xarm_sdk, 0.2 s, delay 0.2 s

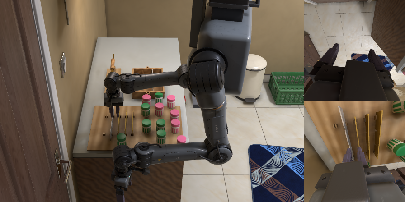R 497 -151 947, 0 -1 -100, -98 -22 0, 20. L 310 344 972, 0 0 -100, 0 -100 0, 94. Base. Camera -6 1328 2253, 16 -77 -62, -98 -21 1
right.set_servo_cartesian([496.6, -150.8, 947.0, 179.7, -0.3, -77.4])
right.set_gripper_position(180)
left.set_servo_cartesian([310.4, 344.0, 972.0, -180.0, 0.0, 0.0])
left.set_gripper_position(850)
base.move(0.0, 0.0, 0.0)

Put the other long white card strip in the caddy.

right.set_servo_cartesian([507.6, -115.2, 929.5, 179.9, -0.1, -77.7])
left.set_servo_cartesian([310.1, 344.1, 972.3, -180.0, 0.0, 0.0])
